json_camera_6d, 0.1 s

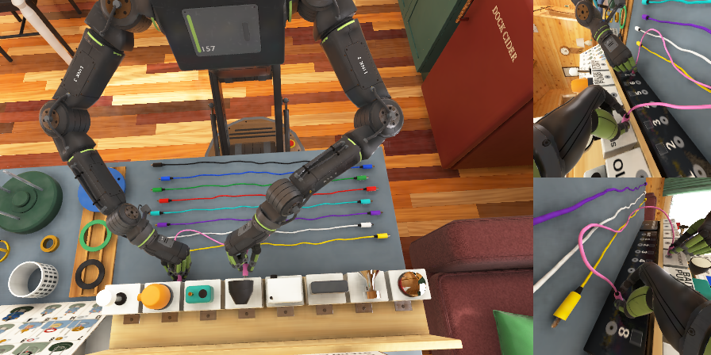R -240 271 924, 8 93 37, 100 -8 0, 2, tips 13 34 124, 16 57 125, 7 45 63, -10 43 56, -22 42 51. L -54 219 819, 6 91 40, 100 -5 -4, 2, tips 12 -34 124, 16 -57 125, 7 -45 63, -10 -43 56, -22 -42 51. Base. Camera 988, -4 -37 -93
{"right": {"position": [-0.240, 0.271, 0.924], "rotation": [-0.029, -0.367, 0.930, 0.997, -0.082, -0.001], "gripper": 0.002, "thumb": [0.013, 0.034, 0.124], "index": [0.016, 0.057, 0.125], "middle": [0.007, 0.045, 0.063], "ring": [-0.010, 0.043, 0.056], "little": [-0.022, 0.042, 0.051]}, "left": {"position": [-0.054, 0.219, 0.819], "rotation": [0.020, -0.406, 0.914, 0.998, -0.046, -0.043], "gripper": 0.002, "thumb": [0.012, -0.034, 0.124], "index": [0.016, -0.057, 0.125], "middle": [0.007, -0.045, 0.063], "ring": [-0.010, -0.043, 0.056], "little": [-0.022, -0.042, 0.051]}, "base": [0.000, 0.000, 0.000]}

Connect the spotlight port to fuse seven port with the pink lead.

{"right": {"position": [-0.240, 0.274, 0.921], "rotation": [-0.028, -0.366, 0.930, 0.997, -0.082, -0.002], "gripper": 0.000, "thumb": [0.015, 0.049, 0.119], "index": [0.018, 0.044, 0.120], "middle": [0.007, 0.045, 0.063], "ring": [-0.010, 0.043, 0.056], "little": [-0.021, 0.042, 0.051]}, "left": {"position": [-0.053, 0.222, 0.817], "rotation": [0.021, -0.405, 0.914, 0.998, -0.045, -0.043], "gripper": 0.000, "thumb": [0.015, -0.049, 0.119], "index": [0.018, -0.045, 0.121], "middle": [0.007, -0.045, 0.063], "ring": [-0.010, -0.043, 0.056], "little": [-0.021, -0.042, 0.051]}, "base": [0.000, 0.000, 0.000]}
